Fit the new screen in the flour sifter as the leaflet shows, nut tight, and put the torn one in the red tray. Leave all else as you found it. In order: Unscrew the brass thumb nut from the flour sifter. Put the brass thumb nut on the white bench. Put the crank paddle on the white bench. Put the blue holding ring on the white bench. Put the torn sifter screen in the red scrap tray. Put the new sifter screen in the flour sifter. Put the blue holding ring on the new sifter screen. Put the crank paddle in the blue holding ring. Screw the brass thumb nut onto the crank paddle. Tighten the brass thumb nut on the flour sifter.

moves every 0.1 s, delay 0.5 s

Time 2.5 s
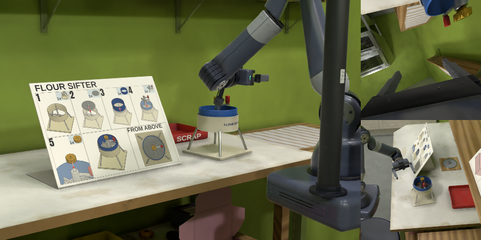C509 R558533676555508583417495555110e580464613

R505504502502510517500
R504504501502510517500
R503503501502510516500
R503503501503510516500
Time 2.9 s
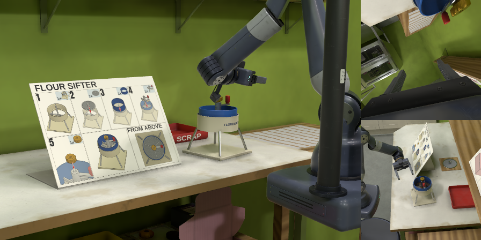C509 R560534677560516578424481562081e582463614

R502503501503510516500
R502503500503510516500
R501503501503511516500
R500503501503511516500
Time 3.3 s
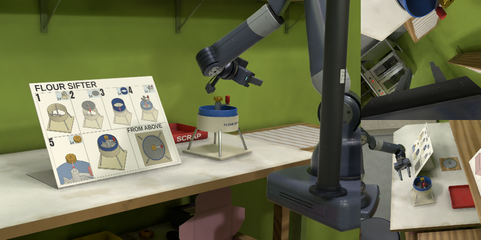C509 R562536678565530570441462571045e584462615

R499502501504511515500
R499502500504511515500
R499502500503511515500
R499501501503511515500
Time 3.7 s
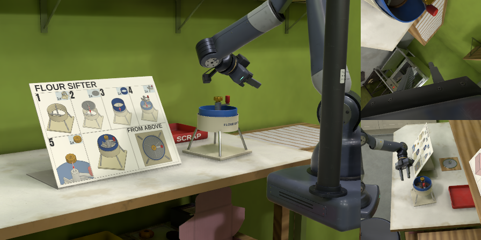C509 R562537678566544560467446577043e587462615

R497501501504512515500
R497501501504512514500
R496501501504513514500
R496500501504512514500
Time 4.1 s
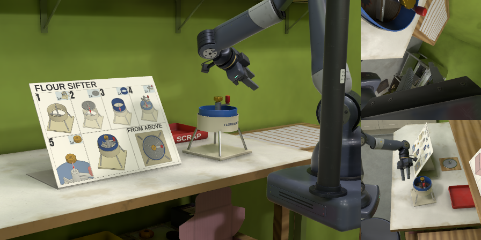C509 R561539678564557552494437577043e590461616

R496500501504512514500
R496500501504513513500
R495500501503514513500
R494500501503514514500
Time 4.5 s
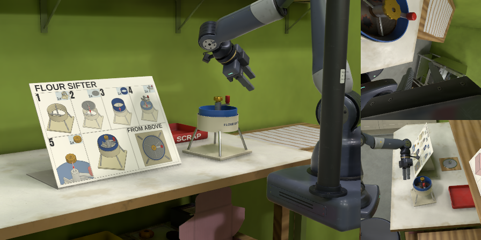C509 R560539679560567544522434572043e591461616

R494499502504513514500
R495498502504514513500
R494498502503514512500
R493498502503514512500
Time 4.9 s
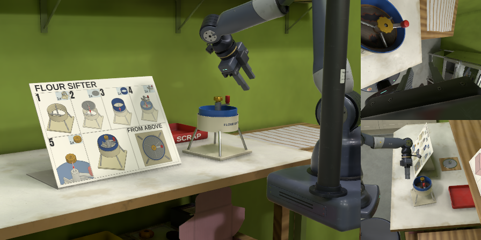C509 R558539679554575538545436563043e593460616

R494499502503515512500
R494499502503515512500
R493498503503515512500
R493497503503515511500
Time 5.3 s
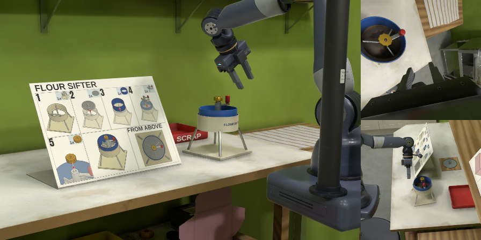C509 R555539680544584531571446545043e595460616

R494498502502515511500
R494498503502515511500
R494498503502516511500
R493498503502516510500
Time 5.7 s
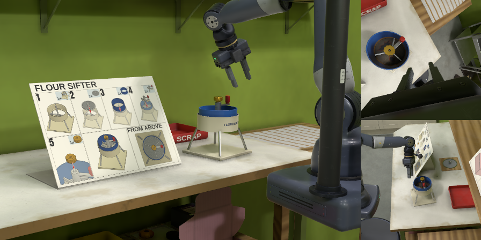C509 R552539681536589526586457528043e596460616

R493498503502516510500
R493498504501516510500
R494498504501516509500
R494499503501517509500
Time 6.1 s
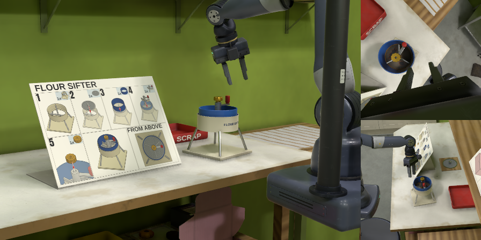C509 R548538682527594522596472505043e597460617

R494500503501517509500
R495500504500517509500
R495500504500517508500
R494500504500518508500
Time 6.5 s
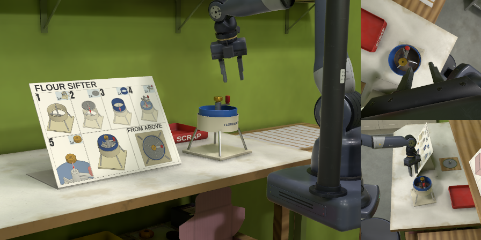C509 R545537683517597519597486481043e597460617

R494501504500518508500
R495502504499518508500
R496503503499517507500
R496503503499517506500
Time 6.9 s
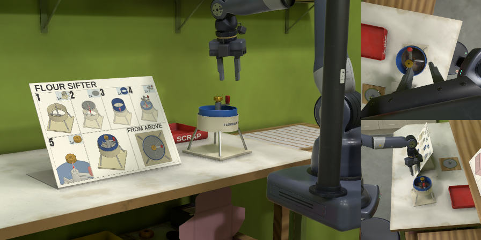C509 R542537685508598516588500453043e597460618

R496504503498518506500
R496505504498518507500
R497506504498518506500
R498506502498518505500
